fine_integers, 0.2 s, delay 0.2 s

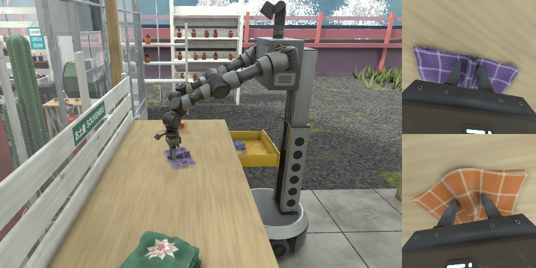R 662 -161 817, -1 0 -100, 8 -100 0, 57. L 666 323 814, 0 0 -100, 28 -96 0, 34. Base. Camera 590 1742 1486, -5 -93 -36, -100 5 0
66188,-16145,81694,-31356,-1193,94,5681,66584,32307,81382,31089,4513,10,3446,0,0,0

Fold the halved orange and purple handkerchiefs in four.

66233,-16142,81664,-31357,-1192,103,5681,66512,32360,81160,31093,4542,40,4446,-13,0,2
